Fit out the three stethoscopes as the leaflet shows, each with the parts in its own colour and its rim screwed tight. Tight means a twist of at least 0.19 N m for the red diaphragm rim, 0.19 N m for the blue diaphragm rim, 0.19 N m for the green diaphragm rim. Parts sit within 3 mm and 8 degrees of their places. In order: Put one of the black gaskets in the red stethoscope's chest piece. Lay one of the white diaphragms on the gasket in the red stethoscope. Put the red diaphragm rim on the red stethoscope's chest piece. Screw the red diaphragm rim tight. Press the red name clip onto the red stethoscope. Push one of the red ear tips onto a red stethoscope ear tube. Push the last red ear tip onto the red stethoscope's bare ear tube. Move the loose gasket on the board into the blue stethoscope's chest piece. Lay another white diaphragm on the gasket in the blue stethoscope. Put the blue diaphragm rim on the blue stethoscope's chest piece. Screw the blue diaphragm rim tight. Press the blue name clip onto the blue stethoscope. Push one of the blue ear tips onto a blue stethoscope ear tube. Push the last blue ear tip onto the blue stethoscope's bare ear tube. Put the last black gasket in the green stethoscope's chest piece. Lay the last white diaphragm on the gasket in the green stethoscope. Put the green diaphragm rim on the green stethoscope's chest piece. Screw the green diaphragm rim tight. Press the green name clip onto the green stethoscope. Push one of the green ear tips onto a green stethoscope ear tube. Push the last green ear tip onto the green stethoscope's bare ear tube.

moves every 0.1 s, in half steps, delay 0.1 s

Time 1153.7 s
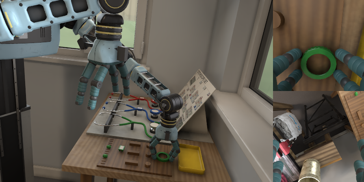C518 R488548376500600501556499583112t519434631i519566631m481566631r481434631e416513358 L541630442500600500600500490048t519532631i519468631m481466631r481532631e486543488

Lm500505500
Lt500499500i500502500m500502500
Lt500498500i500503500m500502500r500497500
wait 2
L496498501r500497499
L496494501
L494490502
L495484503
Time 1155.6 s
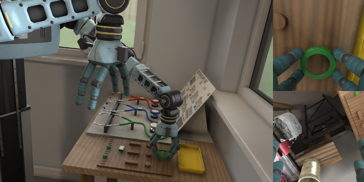C518 R488548376500600501556499583112t519434631i519566631m481566631r481434631e416513358 L541626444501600500600499490043t519529631i519470631m481469631r481529631e488543494

L484446614
L479466630
L477480641
L476488644
L478494643
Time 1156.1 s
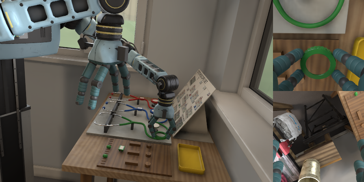C518 R489548376500600501556499583112t519434631i519566631m481566631r481434631e416513358 L539617464501600499600499490043t519529631i519470631m481469631r481529631e488541520

L480502639i500502500
L482510617
L487514592
L491512557
hold
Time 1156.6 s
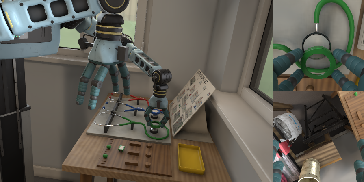C518 R489548377500600501556499583112t519434631i519566631m481566631r481434631e416513358 L536618489501600499600499490043t519529631i519470631m481469631r481529631e483535540

hold
hold
L497498502
hold
hold
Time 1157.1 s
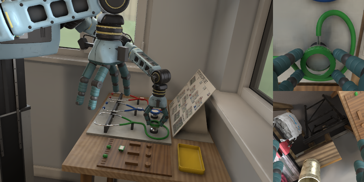C518 R489548376500600501556499583112t519434631i519566631m481566631r481434631e416513358 L535619493500600499600500490043t519529631i519470631m481469631r481529631e482534541

L498498504
L499498506
L501500504
hold
hold
